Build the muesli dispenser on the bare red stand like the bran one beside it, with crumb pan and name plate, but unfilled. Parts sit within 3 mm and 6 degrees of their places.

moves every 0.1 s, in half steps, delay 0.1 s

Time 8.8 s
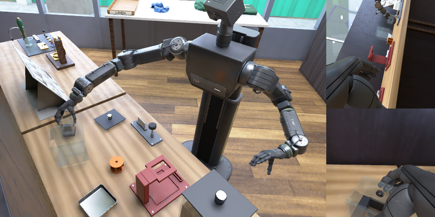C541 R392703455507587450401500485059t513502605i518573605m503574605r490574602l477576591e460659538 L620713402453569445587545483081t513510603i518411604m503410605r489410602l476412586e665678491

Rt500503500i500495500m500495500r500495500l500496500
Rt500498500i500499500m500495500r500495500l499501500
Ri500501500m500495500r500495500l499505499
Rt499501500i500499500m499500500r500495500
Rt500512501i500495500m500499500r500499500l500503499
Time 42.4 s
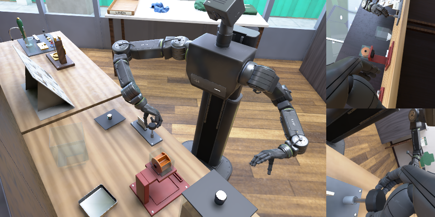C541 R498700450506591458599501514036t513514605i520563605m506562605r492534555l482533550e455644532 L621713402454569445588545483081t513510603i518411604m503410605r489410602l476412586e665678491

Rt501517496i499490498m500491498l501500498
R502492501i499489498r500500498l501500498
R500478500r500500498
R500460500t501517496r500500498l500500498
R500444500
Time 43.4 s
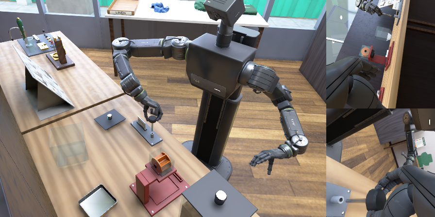C541 R498688450505591458599501514033t513515604i520562605m505561605r492534548l482534544e454640533 L621713402454569445588545483081t513510603i518411604m503410605r489410602l476412586e665678491

Ri498488497m500490497r500501499
hold
hold
R504498488493504502500
R508500473487508507500
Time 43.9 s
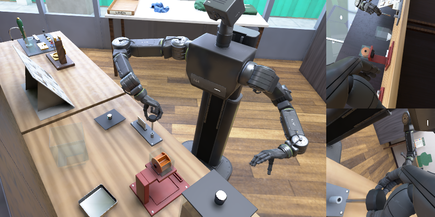C541 R498687450506591458599501514033t513515604i520562605m505561605r492535547l482534543e454640533 L621713402454569445588545483081t513510603i518411604m503410605r489410602l476412586e665678491

R515502451475512513500r499501499l500501500e497496485
R521504433464516520500
R530506415455520526500
R540506402447524530500
R553510392442526534500
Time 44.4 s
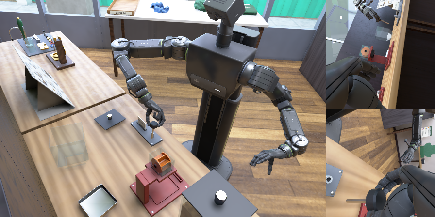C541 R501688438490581442599514503033t513515604i520562605m505561605r491536547l481535543e454640529 L621713402454569445588545483081t513510603i518411604m503410605r489410602l476412586e665678491

R565512389436526534500
R577510393435526533500
R585508402432526533500
R592500419432528533500
R596490437432530533500
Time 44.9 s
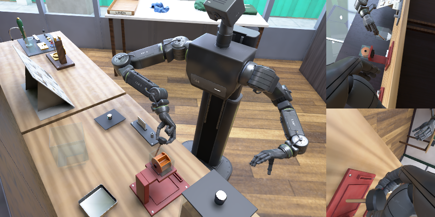C541 R512690417463548420592533478033t513515604i520562605m505561605r491536547l481535543e457652512 L621713402454569445588545483081t513510603i518411604m503410605r489410602l476412586e665678491

R596480457432530533500
R595474472433530532500
R587470478435530533500
R580470481437528533500
R566470480443526529500
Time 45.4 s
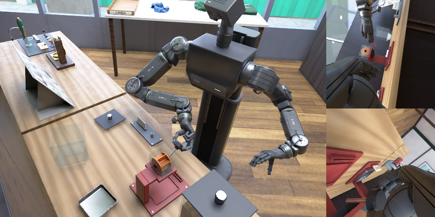C541 R529685408442501419576536446033t513515604i520562605m505561605r491536547l481535543e475679499 L621713402454569445588545483081t513510603i518411604m503410605r489410602l476412586e665678491

R551472479448522528500e587558471
R529476472456518524500e572546482
R507482465464516520500e551528486
R487488465
R474492468487506507500
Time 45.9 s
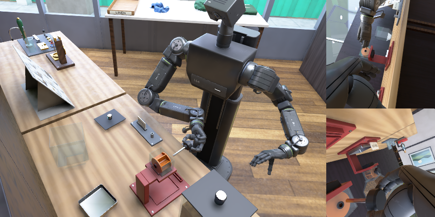C541 R536680403434467432562528426033t513515604i520562605m505561605r491536547l481535543e491691493 L621713402453569445588545483081t513510603i518411604m503410605r489410602l476412586e665678491

R477496480
R486498489
R492498497
hold
hold
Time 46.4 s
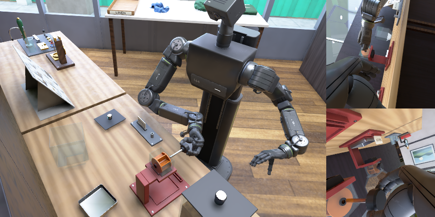C541 R533679399434463435560526424033t513515604i520562605m505561605r491536547l481535543e492690492 L621713402453569445588545483081t513510603i518411604m503410605r489410602l476412586e665678491

L499498502
hold
hold
hold
R499498504
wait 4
R497500500
R492500497497500500500
R489500494496500502500
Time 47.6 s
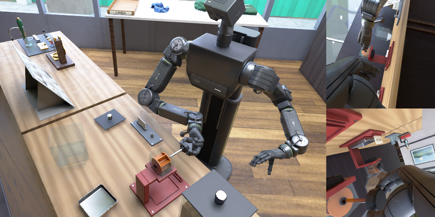C541 R533679399434463435560526424033t513515604i520562605m505561605r491536547l481535543e491690492 L621713402453569445588545483081t513510603i518411604m503410605r489410602l476412586e665678491

R488498493
R488500493
R486500492499500502500
R486500492
R486498492
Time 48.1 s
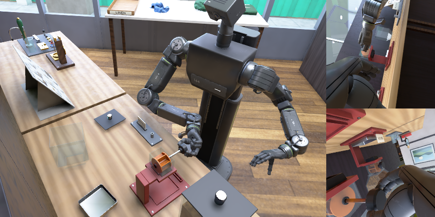C541 R531679398434461435560525424033t513515604i520562605m505561605r491536547l481535543e490690492 L621713402453569445588545483081t513510603i518411604m503410605r489410602l476412586e665678491

R488498493
R488498493
R486498492
R486498492
R486498492
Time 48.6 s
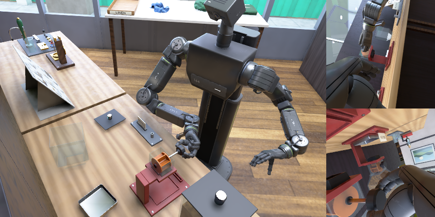C541 R528679396434461435560526424033t513515604i520562605m505561605r491536547l481535543e489689492 L621713402453569445588545483081t513510603i518411604m503410605r489410602l476412586e665678491

R486498492
R486498492
R486498492
R488500493
R488500493
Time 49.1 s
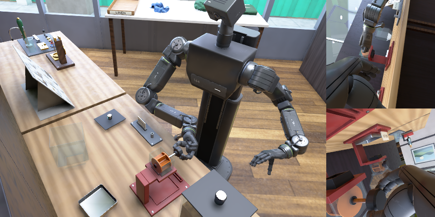C541 R526679394434461435560525424033t513515604i520562605m505561605r491536547l481535543e488688492 L621713402453569445588545483081t513510603i518411604m503410605r489410602l476412586e665678491

R488500493
R486498492
R486498492
R486498492
R488498493
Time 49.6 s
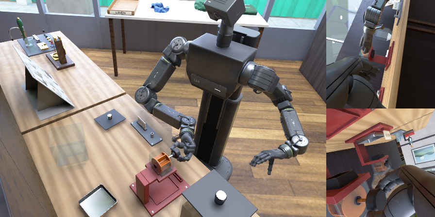C541 R523679392434461435560526424033t513515604i520562605m505561605r491536547l481535543e487687491 L621713402453569445588545483081t513510603i518411604m503410605r489410602l476412586e665678491

R488498493
R486498492
R486498492
R486498492
R488500493
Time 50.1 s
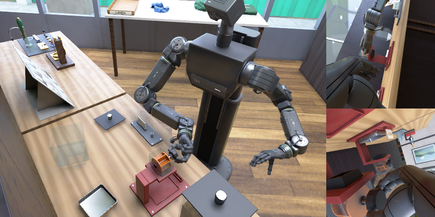C541 R520679390434461435560526424033t513515604i520562605m505561605r491536547l481535543e487686491 L621713402453569445588545483081t513510603i518411604m503410605r489410602l476412586e665678491

R488500493
R489500494
hold
hold
R499498502
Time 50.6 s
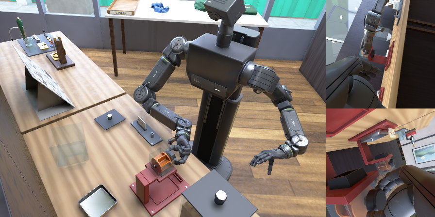C541 R518679388434461435560526424033t513515604i520562605m505561605r491536547l481535543e486686491 L621713402453569445588545483081t513510603i518411604m503410605r489410602l476412586e665678491

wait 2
Rt500516497i499491499m500493498
Rt500505500i500497500m500498500
Rt500499500i500501500m500501500
Rt500499500i500501500m500501500
Rt500499500i500502500m500502500
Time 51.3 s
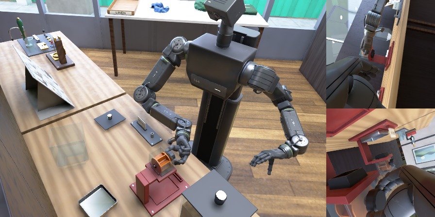C541 R518679388434461435560526424036t513513605i520563606m505562605r491536547l481535543e486685491 L621713402453569445588545483081t513510603i518411604m503410605r489410602l476412586e665678491

Rt500498500i500502500m500502500
Rt500495500i500506500m500506500r500500501l500500501
Rm500506500r500499503l500498502
Rt500498500l501498505
Rm500502500r500499505l501499503
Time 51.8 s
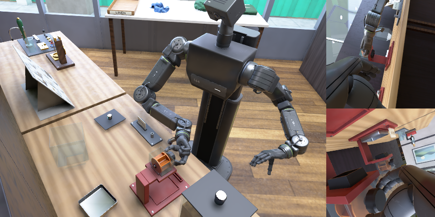C541 R518679388434461435560526424046t512509605i520568606m505567605r491535548l481535544e486685491 L621713402453569445588545483081t513510603i518411604m503410605r489410602l476412586e665678491

R502500504e495496496
R512498511r500500503l500500501
R523498520l500500501
R536494532r500500502l500500501
R545492540l500500501
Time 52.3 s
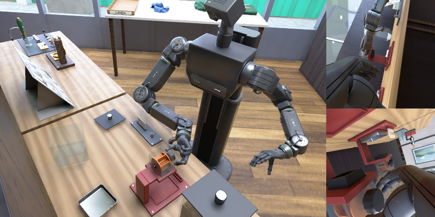C541 R520679389434461435560526424048t512509605i520569606m505569605r491534553l482534548e486685490 L621713402453569445588545483081t513510603i518411604m503410605r489410602l476412586e665678491

R550488543l500500501
R546486538
R532490527r500499501l501500501
R518494516
hold
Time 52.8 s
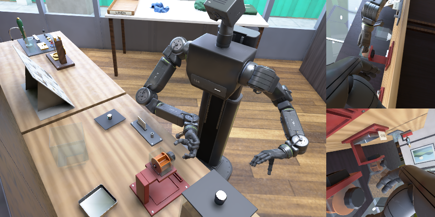C541 R528677396434461435560526424048t512509605i520570606m505569605r491534555l482534549e489689492 L621713402453569445588545483081t513510603i518411604m503410605r489410602l476412586e665678491

Rl500499501
hold
hold
R494490505499502492500t500503500i500497500m500497500
R486480509496504482500t500509500i500492500m500491500
R476468515493506470500t500512500i500488500m500488500
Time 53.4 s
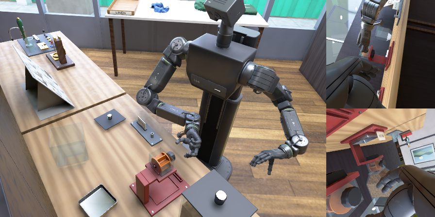C541 R529677397434461436560525424047t512509605i520569606m505569605r491533556l482533550e490689492 L621713402453569445588545483081t513510603i518411604m503410605r489410602l476412586e665678491

R470458520492508458500t500511500i500492500m500492500e500502507
R461448521490512450500t500505499i500496499m500497499l501500499
R453444522489514442500t500500499i500497500m500498500l501500500
R439446514489516436500t500501500i500498500m500499500e521520516
R425452506485516433500t501509498i499494499m500495499r500501498l500500499e525524517
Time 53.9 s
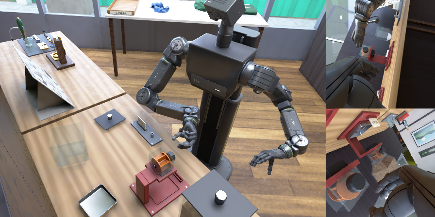C541 R523669400422478441559505420024t513521604i520558605m505558605r491533556l482533550e490690493 L621713402453569445588545483081t513510603i518411604m503410605r489410602l476412586e665678491

R409466494487518432500t500500501i500499500m500499500r500501500l500501500
R398476482487518432500t500502500i500498500m500498500
R394484474487516432500t500497501i500502501m500501501r500500501l500500501
R393490471485516431500t500499500i500501500
R398492472485516431500e494490488
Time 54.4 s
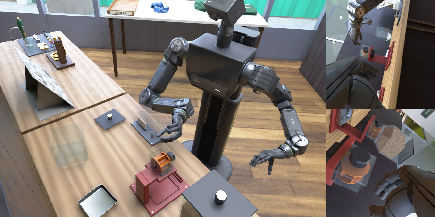C541 R506664398414512451545474415018t513524604i520554605m505555605r491534556l482533550e493693495 L621713402453569445588545483081t513510603i518411604m503410605r489410602l476412586e665678491

R402494473485518431500e491486483
R407500474487518432500
R412510473487516432500
R421524472487516432500e504494485
R427540470487516432500e491488488
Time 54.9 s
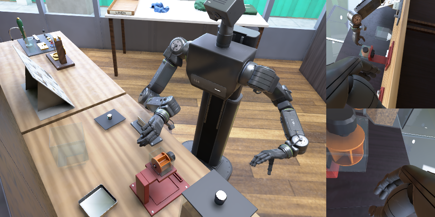C541 R487665392423547458517451415020t513523604i520555605m505556606r491534556l482533550e492691492 L621713402453569445588545483081t513510603i518411604m503410605r489410602l476412586e665678491

R433554469487516432500e486484492
R436562469487516432500e480482493
R436568469485516431500e482484494
R436572469485518431500e479482494
R437574467487518432500e480482493
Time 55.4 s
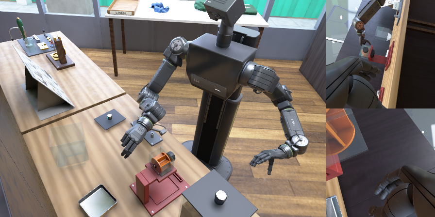C541 R473677385450576459480443420020t513523604i520555605m505556606r491534556l482533550e489687490 L621713402453569445588545483081t513510603i518411604m503410605r489410602l476412586e665678491

R439574468487516432500e488484489
R439574468487516432500e485480486
R442576471487514435500e488480486
R448580473489514442500e495484484
R455582476489512452500
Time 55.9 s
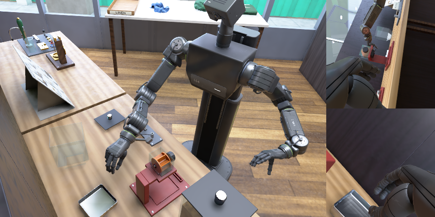C541 R463691379480588456450452428020t513523604i520555605m505556606r491534556l482533550e487684488 L621713402454569445588545483081t513510603i518411604m503410605r489410602l476412586e665678491

R470578480493508467500
R483568487495504481500
R493546492
hold
hold
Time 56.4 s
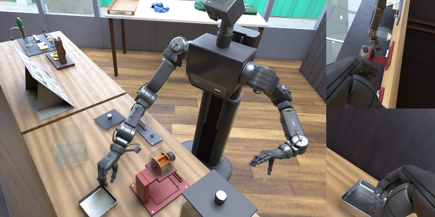C541 R458706375498588453437462432020t513523604i520555605m505556606r491534556l482533550e488684485 L621713402453569445588545483081t513510603i518411604m503410605r489410602l476412586e665678491

hold
hold
hold
R501516496500502500500
R502532491
R503544487
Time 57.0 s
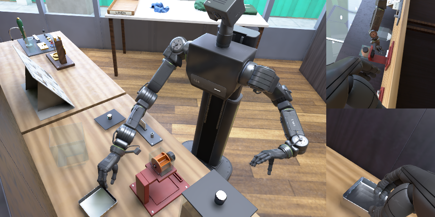C541 R458708374498588453436462433020t513523604i520555605m505556606r491534556l482533550e489684484 L621713402453569445588545483081t513510603i518411604m503410605r489410602l476412586e665678491

R503548487
R501544488
R500536493
R500522497
R500512500
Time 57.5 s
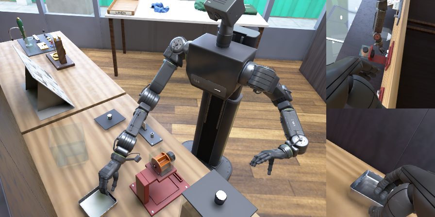C541 R458716371498588453436462433020t513523604i520555605m505556606r491534556l482533550e492683481 L621713402453569445588545483081t513510603i518411604m503410605r489410602l476412586e665678491

hold
hold
hold
hold
R500498503t500505500i500495500m500494500
hold
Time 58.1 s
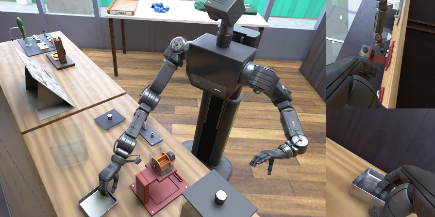C541 R458718371498588453436462433019t513523604i520555605m505555606r491534556l482533550e493683481 L621713402453569445588545483081t513510603i518411604m503410605r489410602l476412586e665678491

Ri500495500m500494499
Rt500504500i500495500m500494499
Rt500504500i500495500m500495500
Rt500504500i500495500m500496500
Rt500504500i500494500m500495500
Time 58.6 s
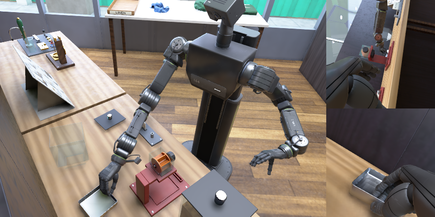C541 R458718371498588453436462433004t513530604i520547606m505546605r491534556l482533550e493683481 L621713402453569445588545483081t513510603i518411604m503410605r489410602l476412586e665678491

Rt500504500
Rt500507498i499496498m500497498r500500499l500500499
Rt502520490i497490494m499492494r500500497l500500498
Rt504532481i495484491m499486490l501500498
Rt505532480i495483491m499485490l501501498
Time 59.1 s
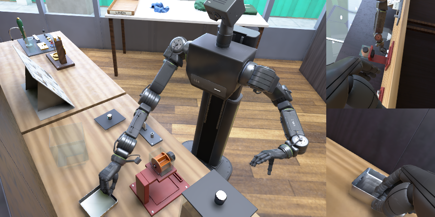C541 R458718371498588453436462433000t513533604i520545605m505544605r491534554l482533549e493683481 L621713402453569445588545483081t513510603i518411604m503410605r489410602l476412586e665678491

Rt504531482i495482491m499484490r500500498l501501498
Rt504530482r500500498
Rr500500498l500500498
Rr500500498l500500498
hold
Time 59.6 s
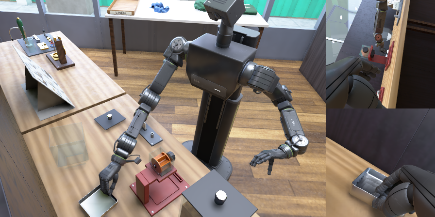C541 R458718371498588453436462433000t513535603i519545605m505544605r492534551l482534546e493683481 L621713402453569445588545483081t513510603i518411604m503410605r489410602l476412586e665678491

Rr500500498l500500498
hold
Rr500501498l501498501
hold
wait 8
R500488503500502500500
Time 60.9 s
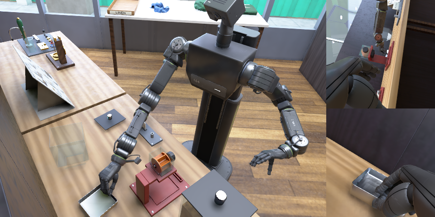C541 R458718371498588453436462433000t513535603i519545605m505544605r492535548l483532545e493683481 L621713402453569445588545483081t513510603i518411604m503410605r489410602l476412586e665678491

R500476503
R499460502
R499450502
R499450502
R500454503
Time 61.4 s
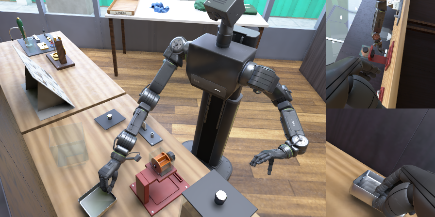C541 R458712371497588453435463434000t513535603i519545605m505544605r492535548l483532545e492683481 L621713402453569445588545483081t513510603i518411604m503410605r489410602l476412586e665678491

R500468503
hold
hold
hold
hold
R494490508498492503500
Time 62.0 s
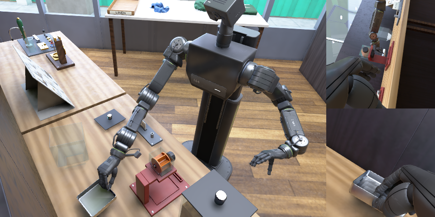C541 R458708371497588453435463434000t513535603i519545605m505544605r492535548l483532545e491682481 L621713402453569445588545483081t513510603i518411604m503410605r489410602l476412586e665678491

R487482513496484505500
R479472521492472507500
R473466532491462508500
R475462546490450507500
R482464559490440507500
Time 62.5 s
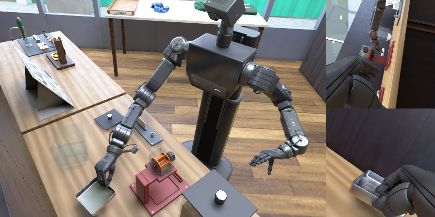C541 R456705373501587451445459427000t513535603i519545605m505544605r492535548l483532545e485681485 L621713402453569445588545483081t513510603i518411604m503410605r489410602l476412586e665678491

R499472574492434504500
R514482587494430501500
R528490595498430499500
R539494598498428499500
R548498592497426498500
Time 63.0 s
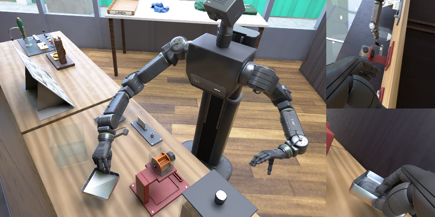C541 R456701387519586452480455413000t513535603i519545606m505544605r492535548l483532545e469673500 L621713402453569445588545483081t513510603i518411604m503410605r489410602l476412586e665678491

R556504588497424498500
R564512581497424498500
R569518578497424498500
R578524569498424499500
R586530556498426499500
